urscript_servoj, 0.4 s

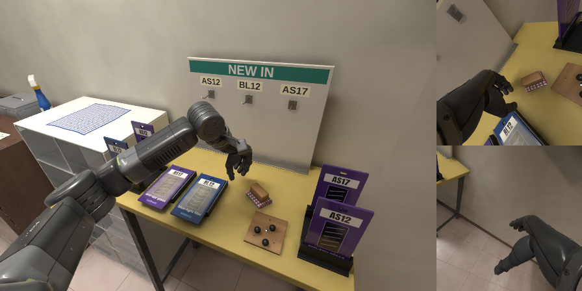R joints 0 77 56 111 86 -105 10, 334 -499 257, 0 0 -100, 100 0 0, 96, tips 15 -12 123, 21 106 124, 4 106 125, -13 107 122, -28 104 102. L joints 71 43 -51 94 62 -80 15, 574 212 79, -6 5 -100, -91 42 7, 25, tips 15 -27 125, 21 -67 126, 4 -67 125, -12 -67 122, -28 -67 110. Torso joints 235. Base. Head 26 29. Camera 122 38 502, 74 38 -55, 43 -90 -4
servoj([0.0004, 1.3510, 0.9785, 1.9301, 1.4957, -1.8346, 0.1823]) # right
rq_move(0) # right
set_thumb([0.015, -0.012, 0.123]) # right
set_index([0.021, 0.106, 0.124]) # right
set_middle([0.004, 0.106, 0.125]) # right
set_ring([-0.013, 0.107, 0.122]) # right
set_little([-0.028, 0.104, 0.102]) # right
servoj([1.2360, 0.7453, -0.8972, 1.6330, 1.0870, -1.3970, 0.2646]) # left
rq_move(188) # left
set_thumb([0.015, -0.027, 0.125]) # left
set_index([0.021, -0.067, 0.126]) # left
set_middle([0.004, -0.067, 0.125]) # left
set_ring([-0.012, -0.067, 0.122]) # left
set_little([-0.028, -0.067, 0.110]) # left
set_torso([0.235])
set_base([0.000, 0.000, 0.0000])
set_head([0.4478, 0.5012])

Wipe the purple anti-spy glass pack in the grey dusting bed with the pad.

servoj([1.2471, 0.6688, -0.9160, 1.6416, 1.1250, -1.3384, 0.0514]) # left
rq_move(130) # left
set_thumb([0.015, -0.016, 0.125]) # left
set_index([0.021, -0.078, 0.126]) # left
set_middle([0.004, -0.078, 0.125]) # left
set_ring([-0.012, -0.078, 0.122]) # left
set_little([-0.028, -0.080, 0.110]) # left
